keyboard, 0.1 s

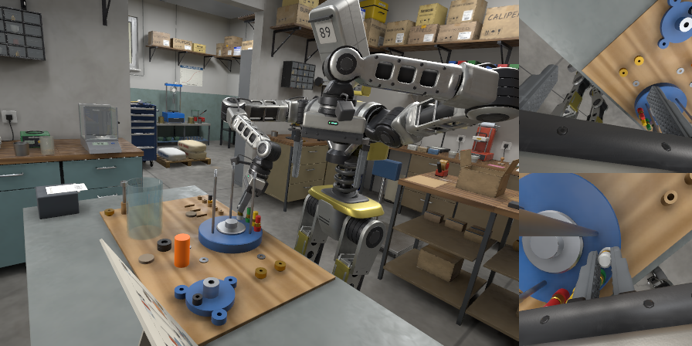R -28 371 917, -35 93 -5, -13 0 99, 14. L 146 150 571, 0 100 0, -95 0 30, 110. Base. Camera 1301, 2 26 96, 100 -9 0

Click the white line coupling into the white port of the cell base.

R> d1 r4 x14
